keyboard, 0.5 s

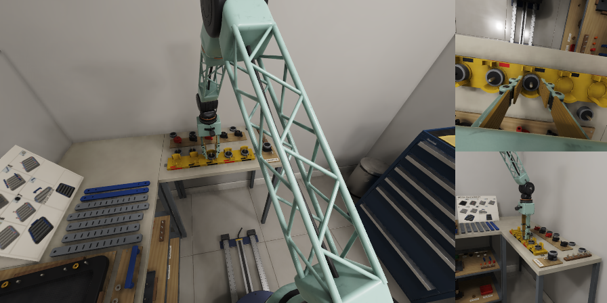R -97 729 772, 0 100 0, -99 0 -17, 48. Base. Camera 780, 0 68 74, 100 0 0

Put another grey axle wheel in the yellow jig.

> z13
